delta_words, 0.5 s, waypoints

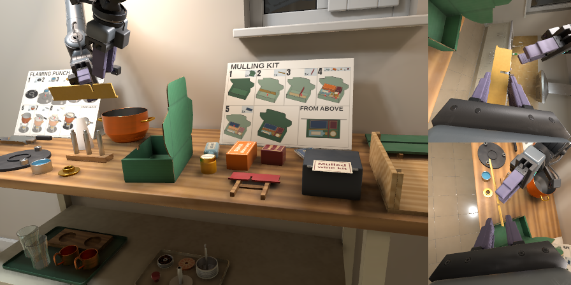R -268 42 771, -37 84 40, 27 -32 91, 27. L -333 94 827, 36 25 -90, -11 -95 -30, 39. Base. Camera 336, -2 30 95, 100 6 0

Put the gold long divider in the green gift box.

R left 4 down 3 away 5 tipaway 1 ccw 2 L right 0 close 5 B500500500
